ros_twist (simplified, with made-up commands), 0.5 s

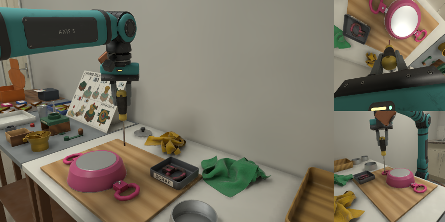R 621 255 257, 7 10 -99, -84 55 0, 31. Camera 308 -393 440, 58 76 -29, 80 -60 2

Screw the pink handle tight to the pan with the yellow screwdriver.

twist: {linear: {x: -0.048, y: -0.071, z: 0.001}, angular: {x: -0.10, y: 0.00, z: 1.70}}
gripper: {position: 0.022}
